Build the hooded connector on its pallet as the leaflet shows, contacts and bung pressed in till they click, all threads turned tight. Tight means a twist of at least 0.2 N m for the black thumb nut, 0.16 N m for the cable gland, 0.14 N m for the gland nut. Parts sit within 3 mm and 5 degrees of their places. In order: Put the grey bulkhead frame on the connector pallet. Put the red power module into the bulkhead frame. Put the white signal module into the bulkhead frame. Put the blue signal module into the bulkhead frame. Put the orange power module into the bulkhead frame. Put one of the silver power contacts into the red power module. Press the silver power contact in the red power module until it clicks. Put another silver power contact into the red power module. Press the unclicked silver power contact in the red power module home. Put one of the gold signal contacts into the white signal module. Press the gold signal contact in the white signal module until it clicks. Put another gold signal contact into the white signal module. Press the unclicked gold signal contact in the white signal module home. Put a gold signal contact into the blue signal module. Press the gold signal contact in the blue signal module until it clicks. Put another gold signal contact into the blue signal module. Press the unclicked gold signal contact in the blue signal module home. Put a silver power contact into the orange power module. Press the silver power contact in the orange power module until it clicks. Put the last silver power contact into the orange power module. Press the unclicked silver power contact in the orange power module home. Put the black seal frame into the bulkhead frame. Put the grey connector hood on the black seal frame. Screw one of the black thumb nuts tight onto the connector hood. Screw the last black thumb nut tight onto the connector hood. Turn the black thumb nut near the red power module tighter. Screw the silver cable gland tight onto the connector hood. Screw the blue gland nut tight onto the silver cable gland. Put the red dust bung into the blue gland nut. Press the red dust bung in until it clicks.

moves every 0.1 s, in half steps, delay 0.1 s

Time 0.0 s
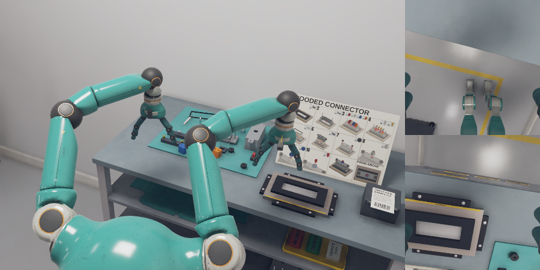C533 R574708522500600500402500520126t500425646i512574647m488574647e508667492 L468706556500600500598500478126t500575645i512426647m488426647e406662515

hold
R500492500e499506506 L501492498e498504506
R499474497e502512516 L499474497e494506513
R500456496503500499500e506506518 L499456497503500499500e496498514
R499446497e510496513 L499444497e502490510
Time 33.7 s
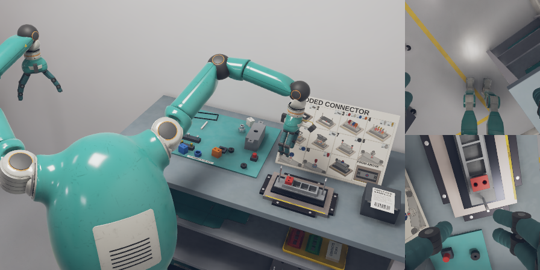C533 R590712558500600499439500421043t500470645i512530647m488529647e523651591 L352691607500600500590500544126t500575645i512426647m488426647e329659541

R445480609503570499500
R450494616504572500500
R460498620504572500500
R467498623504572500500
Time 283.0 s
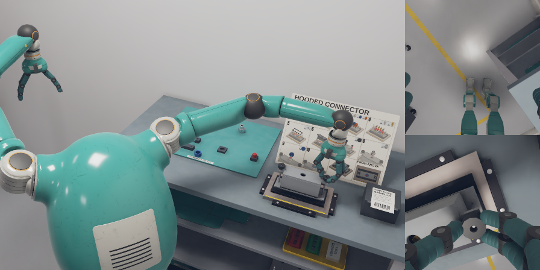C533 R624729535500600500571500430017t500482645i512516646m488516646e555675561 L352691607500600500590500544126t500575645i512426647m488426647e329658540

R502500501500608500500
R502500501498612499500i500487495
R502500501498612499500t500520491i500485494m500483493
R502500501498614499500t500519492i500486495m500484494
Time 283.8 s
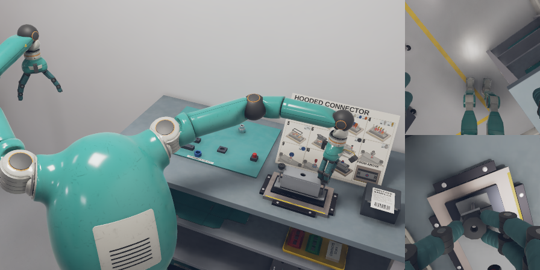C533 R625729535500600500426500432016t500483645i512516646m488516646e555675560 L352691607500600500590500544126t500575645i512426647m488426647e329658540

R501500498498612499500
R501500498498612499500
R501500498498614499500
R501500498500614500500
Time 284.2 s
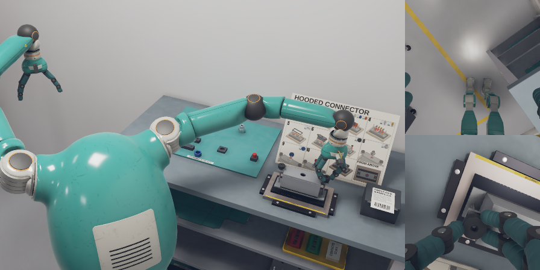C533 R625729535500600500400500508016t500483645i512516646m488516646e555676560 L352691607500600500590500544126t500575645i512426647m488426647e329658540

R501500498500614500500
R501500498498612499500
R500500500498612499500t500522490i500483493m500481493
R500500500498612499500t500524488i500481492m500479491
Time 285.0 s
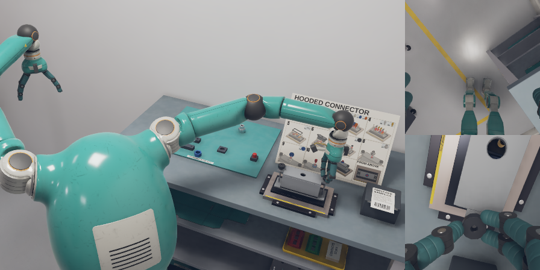C533 R625729534500600500518500598016t500483645i512516646m488516646e555676560 L352691607500600500590500544126t500575645i512426647m488426647e329658540

R500500500500612500500
R500500500498612499500
R500500500497612501500
R499500502498612499500
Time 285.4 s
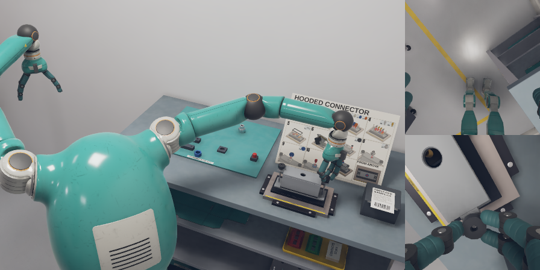C533 R624729534500600500585500553016t500483645i512516646m488516646e555675561 L352691607500600500590500544126t500575645i512426647m488426647e329658540

R500500500498612499500
R500500500500606500500t500519491i500485494m500484494
R500500500500568500500t500507498i500495499m500494499
R500500500500528500500t500499500i500501500m500501500
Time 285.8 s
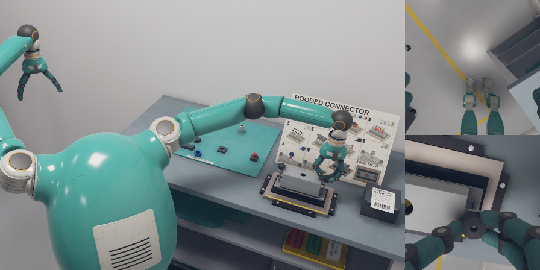C533 R624729535500600500598500479017t500483645i512516646m488516646e555675561 L352691607500600500590500544126t500575645i512426647m488426647e329658540

Rt500498500i500502500m500502500
Rt500497500i500503500m500503500
Rt500497500i500504500m500504500
Rt500494500i500507500m500507500
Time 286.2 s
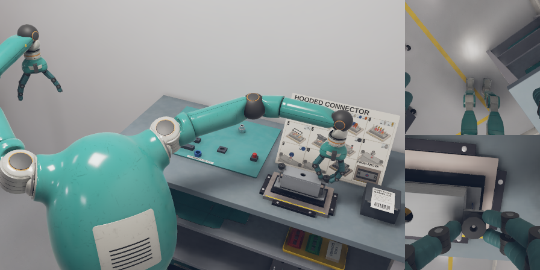C533 R624729535500600500596500473023t500479645i512519647m488519647e555675561 L352691607500600500590500544126t500575645i512426647m488426647e329658540

hold
hold
R500500500500454500500i500501500
R501500498500408500500
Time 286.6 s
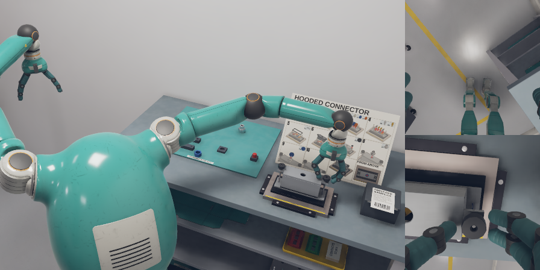C533 R624729535500600500599500486034t500474645i512525647m488525647e555675561 L352691607500600500590500544126t500575645i512426647m488426647e329658540

R501500498502390501500
R501500498502388501500
R501500498500388500500
R503500499500388500500
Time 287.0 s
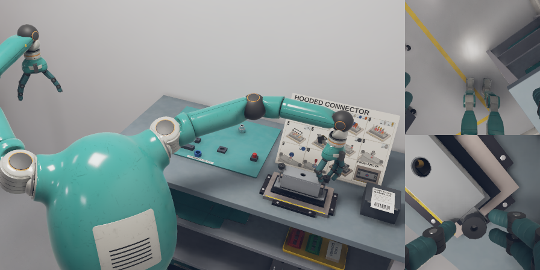C533 R624729534500600500584500554035t500474645i512525647m488525647e555675561 L352691607500600500590500544126t500575645i512426647m488426647e329658540

R503500499500386500500
R501500498502388501500
R502500501502388501500
R502500501502388501500
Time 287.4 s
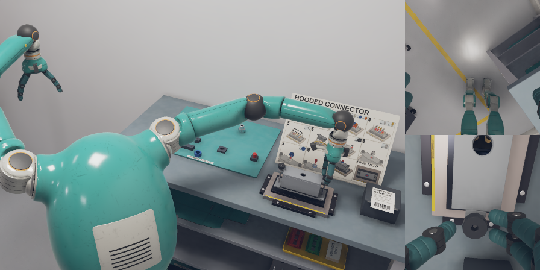C533 R625729534500600500506500600035t500474645i512525647m488525647e555676560 L352691607500600500590500544126t500575645i512426647m488426647e329658540

R502500501500388500500
R502500501500386500500
R501500503500388500500
R502500501502388501500
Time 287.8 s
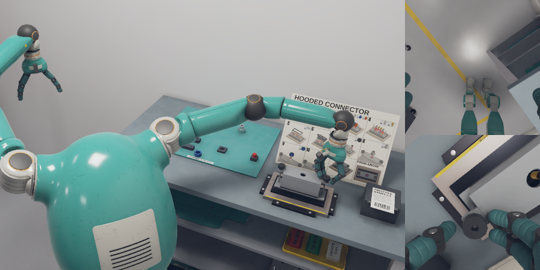C533 R625729534500600500430500572035t500474645i512525647m488525647e556675560 L352691607500600500590500544126t500575645i512426647m488426647e329658540

R501498503502388501500
R501500503502386501500
R501500503502388501500
R499500502502388501500
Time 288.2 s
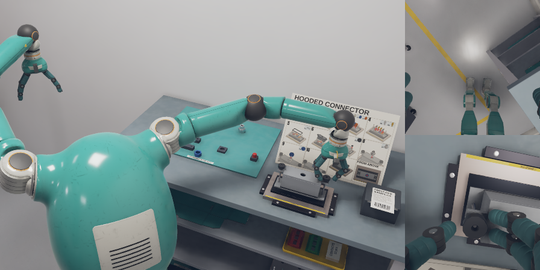C533 R625729535499600500400499497035t500474645i512525647m488525647e556676559 L352691607500600500590500544126t500575645i512426647m488426647e329658540

R499500502501388498500
R499500502501388498500
R497500501502386501500
R497500501502388501500
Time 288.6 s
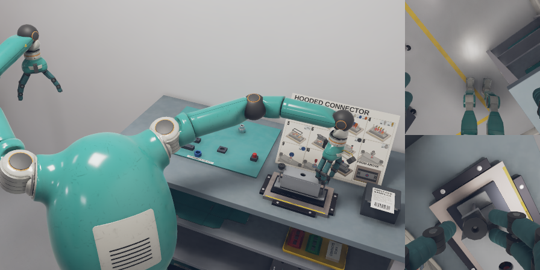C533 R625729535500600500428500431035t500474645i512525647m488525647e555675560 L352691607500600500590500544126t500575645i512426647m488426647e329658540

R497500501500388500500
R497500501500388500500t500504500i500496500m500495500
R497500501502388501500t500505500i500495500
R498500499502388501500i500495500m500495500
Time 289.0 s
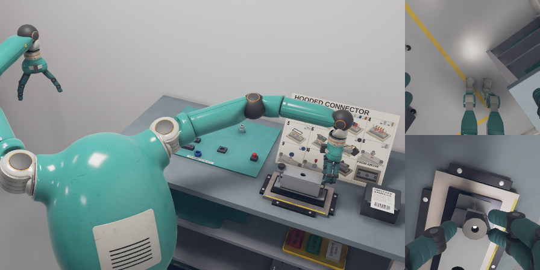C533 R625729535500600500513500401029t500477645i512522647m488522647e555675561 L352691607500600500590500544126t500575645i512426647m488426647e329658540

R499500497502388501500t500505500i500495500m500494500
R499500497500396500500t500505500i500495500m500495500
R498500499500434500500t500505500i500495500m500499500
Rt500499500i500495500
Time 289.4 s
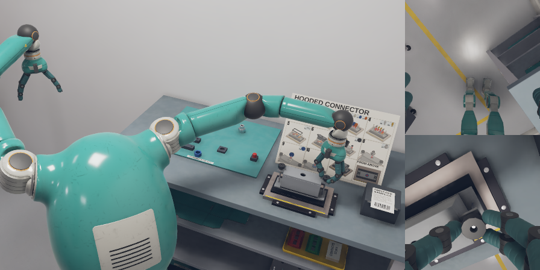C533 R624729535500600500573500432020t500481646i512518647m488518647e555675561 L352691607500600500590500544126t500575645i512426647m488426647e329658540

R500500500500496500500t500505498i500495498m500494498
Rt500515494i500488495m500486495
Rt500519492i500486494m500484494
R500498500500508500500t500519492
R500498500500546500500i500486494m500485494
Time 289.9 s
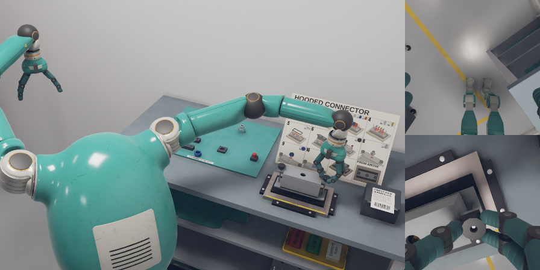C533 R624729535500600500574500433017t500482645i512516646m488516646e555675561 L352691607500600500590500544126t500575645i512426647m488426647e329658540

R500498500500588500500t500519491i500485494m500484494
R502498501500606500500t500520491
R502498501498612499500
R500498500498612499500t500522489i500483493m500482492
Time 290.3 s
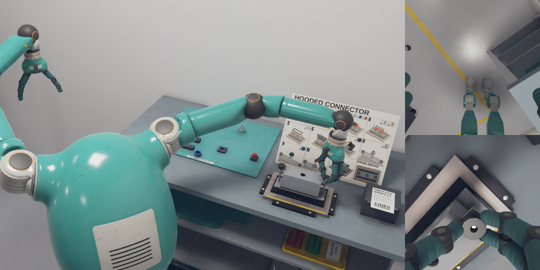C533 R625729535500600500521500402017t500482645i512516646m488516646e555675561 L352691607500600500590500544126t500575645i512426647m488426647e329658540

R500500500498612499500t500525488i500481492m500480492
R500498500500612500500
R501498498500612500500
R501498498498612499500
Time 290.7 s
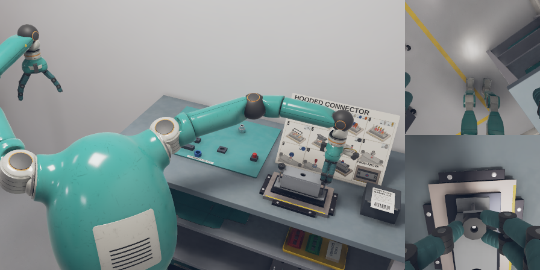C533 R625729535500600500451500413016t500483645i512516646m488516646e555675561 L352691607500600500590500544126t500575645i512426647m488426647e329658540

R501498498498612499500
R500498500498614499500
R500498500500612500500
R500498500500612500500
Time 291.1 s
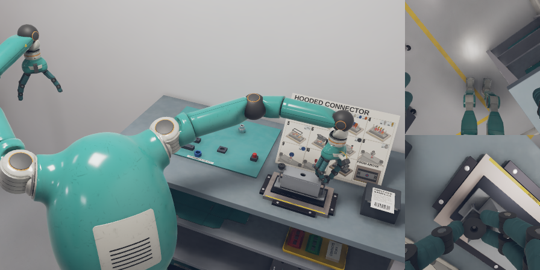C533 R625729535500600500402500478016t500483645i512516646m488516646e555675560 L352691607500600500590500544126t500575645i512426647m488426647e329658540

R498498499500612500500
R498500499498612499500
R498498499498612499500
R498498499500612500500
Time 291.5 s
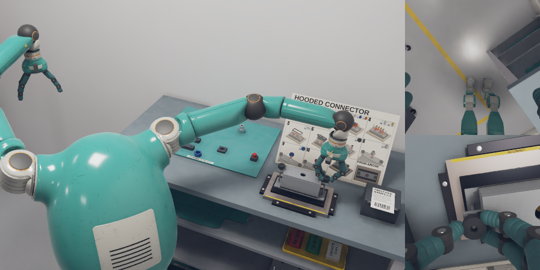C533 R625729534500600500424500565016t500483645i512516646m488516646e555675560 L352691607500600500590500544126t500575645i512426647m488426647e329658540

R498500499500612500500
R498498499497612501500
R497498501497612501500
R497500501500612500500
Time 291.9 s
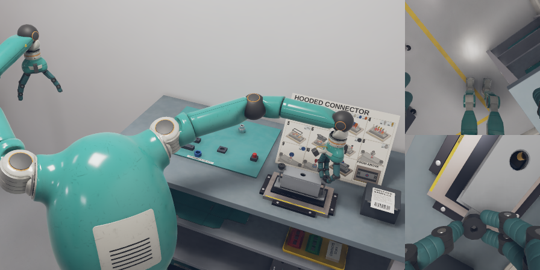C533 R625729534500600500487500599016t500483645i512516646m488516646e555675560 L352691607500600500590500544126t500575645i512426647m488426647e329658540

R499498502500612500500
R499498502498612499500
R499500502498612499500
R499498502498612499500
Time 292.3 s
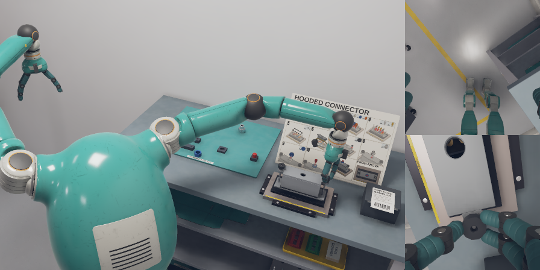C533 R624729534500600500564500577016t500483645i512516646m488516646e555675561 L352691607500600500590500544126t500575645i512426647m488426647e329658540

R499498502500612500500
R499500502500612500500
R499500502500604500500t500519492i500485494m500484494
R499498502500568500500t500507497i500495498m500495498
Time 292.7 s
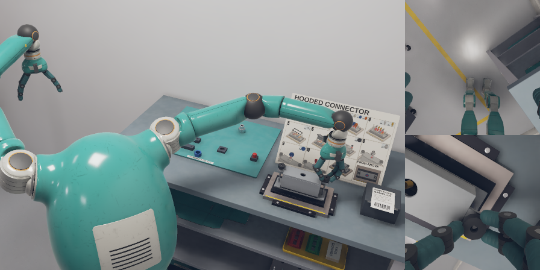C533 R624729535500600500600500495016t500483645i512516646m488516646e555675561 L352691607500600500590500544126t500575645i512426647m488426647e329658540

R500498500499528502500t500499500i500501500m500501500
Rt500498500i500502500m500502500
R500500500t500497500i500503500m500503500
Rt500496500i500504500m500504500
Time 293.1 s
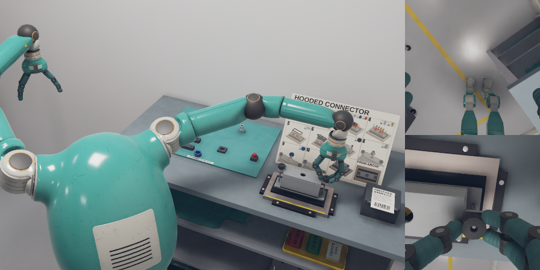C533 R624729535499600500597501474021t500480645i512518646m488519647e555675561 L352691607500600500590500544126t500575645i512426647m488426647e329658540

Rt500494500i500507500m500507500
Ri500505500m500505500
hold
R500500500500494500500
